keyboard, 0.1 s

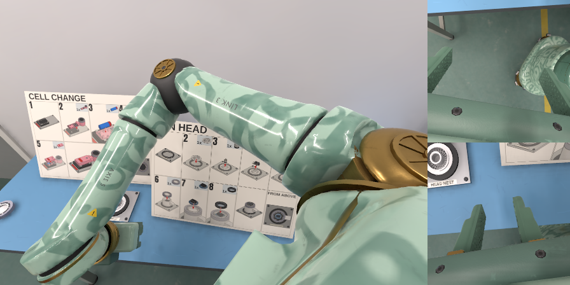R -202 476 191, 0 88 48, 100 -1 2, 36. L -367 363 17, 11 90 42, 93 5 -36, 110. Base. Head -48 44. Camera 584, 0 69 72, 100 0 0

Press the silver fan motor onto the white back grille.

B -3 -2 0.0
